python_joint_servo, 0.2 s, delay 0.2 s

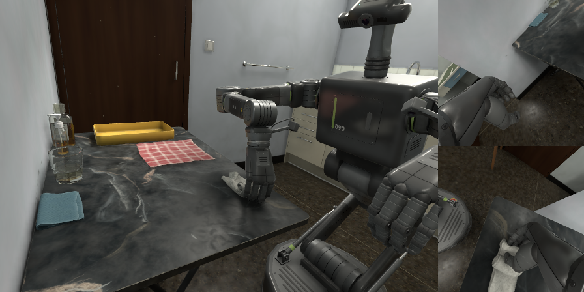R joints 93 25 -86 102 82 -79 4, 448 -31 770, -13 -39 -91, 27 87 -41, 17, tips 15 34 122, 21 65 124, 4 67 124, -13 65 122, -27 68 109. L joints 86 77 -59 123 75 -74 35, 478 307 892, 0 0 -100, -98 20 0, 32, tips 15 -23 124, 21 -70 125, 4 -70 125, -12 -71 122, -28 -73 110. Torso joints 157. Base. Camera 861 421 1103, -49 -81 -33, -87 49 8
right.servo_j([1.630, 0.432, -1.495, 1.784, 1.435, -1.387, 0.074])
right.gripper.move(0.017)
right.move_thumb(0.015, 0.034, 0.122)
right.move_index(0.021, 0.065, 0.124)
right.move_middle(0.004, 0.067, 0.124)
right.move_ring(-0.013, 0.065, 0.122)
right.move_little(-0.027, 0.068, 0.109)
left.servo_j([1.497, 1.338, -1.033, 2.146, 1.302, -1.287, 0.607])
left.gripper.move(0.032)
left.move_thumb(0.015, -0.023, 0.124)
left.move_index(0.021, -0.070, 0.125)
left.move_middle(0.004, -0.070, 0.125)
left.move_ring(-0.012, -0.071, 0.122)
left.move_little(-0.028, -0.073, 0.110)
torso.move(0.157)
base.move(0.000, 0.000, 0.000)

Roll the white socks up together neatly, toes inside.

right.servo_j([1.649, 0.387, -1.521, 1.742, 1.448, -1.452, 0.080])
right.gripper.move(0.009)
right.move_thumb(0.016, 0.039, 0.122)
right.move_index(0.021, 0.062, 0.124)
right.move_middle(0.004, 0.064, 0.124)
right.move_ring(-0.013, 0.061, 0.122)
right.move_little(-0.028, 0.064, 0.109)
left.servo_j([1.498, 1.337, -1.033, 2.146, 1.302, -1.288, 0.607])
